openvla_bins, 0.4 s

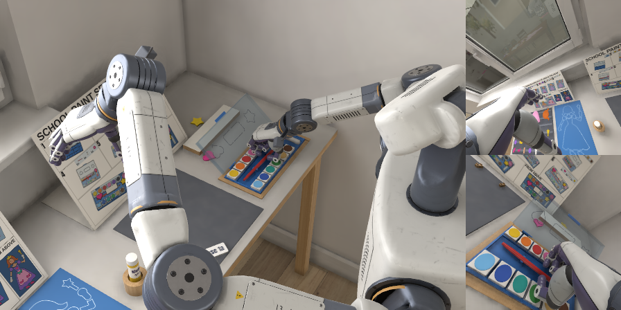R 92 9 1869, 1 72 69, -85 -36 39, 8, tips 17 30 106, 18 64 108, 7 44 74, -10 40 66, -21 39 59. L -244 0 1147, 1 72 69, 98 14 -16, 96, tips 15 12 123, 21 -106 124, 4 -106 125, -13 -107 122, -28 -104 102. Base. Camera 1310, -1 -72 -69

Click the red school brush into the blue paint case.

128 129 129 128 128 128 2 128 132 128 128 124 128 128 128 128 128 128 128 128 128 128 128 128 128 128 128 128 255 128 128 128 128 128 128 128 128 128 128 128 128 128 128 128 128 128 128
